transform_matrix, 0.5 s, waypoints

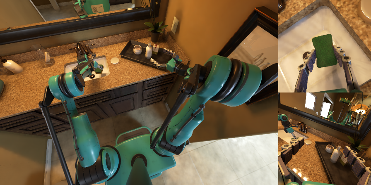R 536 -314 1153, 90 42 -7, 42 -90 6, 116. L 808 140 878, 44 -17 -88, -37 -93 0, 53. Camera 37 -21 1662, 45 -15 -88, -31 -95 0
right matrix: 0.039 0.425 0.904 0.536 0.087 -0.903 0.420 -0.314 0.995 0.063 -0.072 1.153; gripper: 0.116
left matrix: 0.819 -0.373 0.436 0.808 -0.330 -0.928 -0.172 0.140 0.468 -0.003 -0.883 0.878; gripper: 0.053

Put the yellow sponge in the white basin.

right matrix: 0.037 0.424 0.905 0.536 0.087 -0.903 0.420 -0.313 0.995 0.064 -0.070 1.153
left matrix: 0.829 -0.346 0.440 0.808 -0.307 -0.938 -0.160 0.142 0.468 -0.002 -0.884 0.784; gripper: 0.052
